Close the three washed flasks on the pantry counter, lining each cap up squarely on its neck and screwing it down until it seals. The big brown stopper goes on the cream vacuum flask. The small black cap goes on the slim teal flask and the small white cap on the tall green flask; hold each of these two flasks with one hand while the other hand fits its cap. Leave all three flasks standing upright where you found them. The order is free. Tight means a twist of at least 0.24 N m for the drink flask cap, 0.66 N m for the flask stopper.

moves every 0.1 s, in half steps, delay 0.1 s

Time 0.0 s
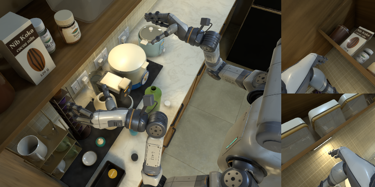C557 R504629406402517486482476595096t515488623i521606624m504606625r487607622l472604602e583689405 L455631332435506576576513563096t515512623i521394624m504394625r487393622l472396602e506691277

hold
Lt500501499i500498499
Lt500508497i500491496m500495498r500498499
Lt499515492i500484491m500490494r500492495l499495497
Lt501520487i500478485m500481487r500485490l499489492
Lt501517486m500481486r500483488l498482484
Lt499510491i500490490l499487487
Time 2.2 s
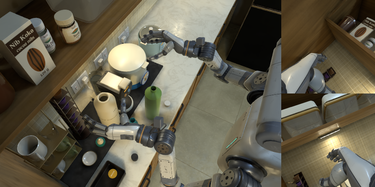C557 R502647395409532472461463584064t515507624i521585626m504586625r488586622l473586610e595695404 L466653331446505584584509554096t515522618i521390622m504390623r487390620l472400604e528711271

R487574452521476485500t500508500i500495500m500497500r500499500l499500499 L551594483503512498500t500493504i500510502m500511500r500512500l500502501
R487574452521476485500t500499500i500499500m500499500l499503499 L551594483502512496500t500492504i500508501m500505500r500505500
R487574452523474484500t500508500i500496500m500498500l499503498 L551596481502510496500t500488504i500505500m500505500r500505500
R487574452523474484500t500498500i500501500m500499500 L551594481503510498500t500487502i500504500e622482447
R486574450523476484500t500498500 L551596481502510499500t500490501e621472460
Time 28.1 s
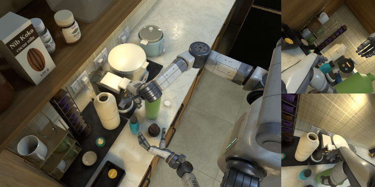C557 R488692368499600499450501587055t515512625i521582625m504582625r487583621l473585609e550651392 L508734347482501598598500518096t515513623i521394624m504394625r487393622l472396602e556714245

R547438539500476500500e556466557 L518448573500510500500
R566474551499476498500e577494573 L506454576500508500500
R577506558499478498500e590510574 L500466561501506502500
R582524558500480500500 L499480540
R581532556502482499500 L498488520500502500500
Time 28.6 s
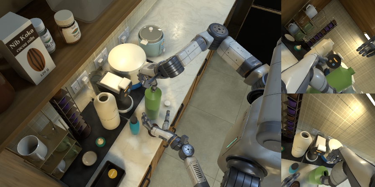C557 R504683381499600499432500574055t515512625i521582625m504582625r487583621l473585609e567643408 L512723365489500599599501511096t515513623i521394624m504394625r487393622l472396602e562717257

R581534556501482497500
R580538555499482498500 L500500500
R577542554500482500500
R568556547500480500500
R555576537500478500500
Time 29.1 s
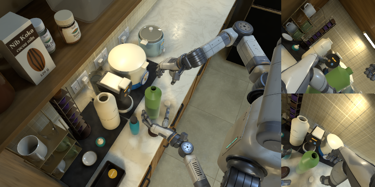C557 R525693396499600499420500560055t515512625i521582625m504582625r487583621l473585609e598650421 L511722367489500599599500511096t515513623i521394624m504394625r487393622l472396602e562718260

R535592523502478499500
R519600512502478499500 L500500500
R511602507500478500500
R510602505500478500500
R512604504500480500500
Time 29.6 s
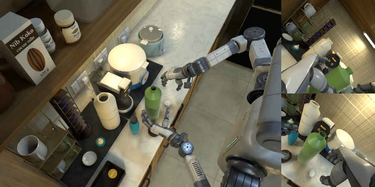C557 R532719401500600500409500542055t515512625i521582625m504582625r487583621l473585609e615658420 L511722366489500599599500511096t515513623i521394624m504394625r487393622l472396602e562718260

R511604503500480500500
R509604504500478500500
R509604504500478500500
R509588504500482500500e484528496
R508572502501484502500e485520498
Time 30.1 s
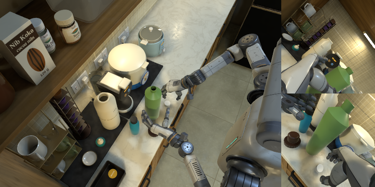C557 R535747402501600500403501523055t515512625i521582625m504582625r487583621l473585609e615666419 L512722366489500599599500511096t515513623i521394624m504394625r487393622l472396602e562718260

R503544501501490502500
R503522501500496500500
R500508500
R500502500
hold
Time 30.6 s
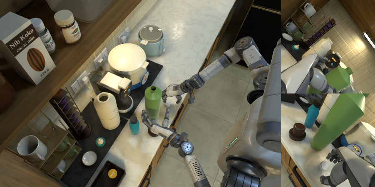C557 R535756402500600500401500517055t515512625i521582625m504582625r487583621l473585609e612670418 L512722366489500599599500511096t515513623i521394624m504394625r487393622l472396602e562718260

hold
R484516512 L498512536
R469532521500498500500 L495522573
R474544518 L492516587
R489544509 L494506579
R498536501 L496500556
